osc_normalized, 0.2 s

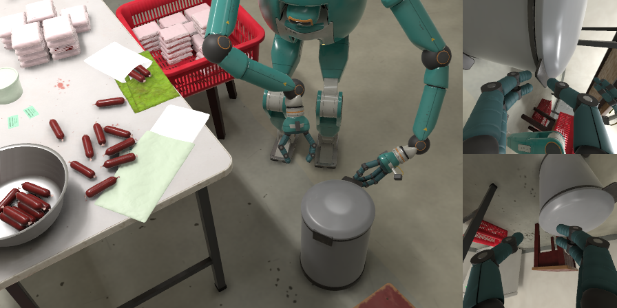R 491 43 486, 55 16 -82, -32 95 -3, 52, tips 0 -36 146, 12 34 147, -12 34 147. L 438 254 359, 43 -78 -46, 24 -39 89, 23, tips 0 20 145, 12 -21 147, -12 -19 146. Camera 1682 235 1848, -63 -23 -74, -25 96 -8

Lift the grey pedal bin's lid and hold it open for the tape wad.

[0.000, 0.000, 0.000, 0.000, 0.000, 0.000, 0.16, 0.000, 0.000, 0.000, 0.000, 0.000, 0.000, 0.000, 0.000, 0.000, -0.071, 0.154, 0.049, 0.000, 0.000, 0.000, 0.17, 0.000, 0.017, 0.001, 0.000, -0.024, -0.003, 0.000, -0.009, 0.003]
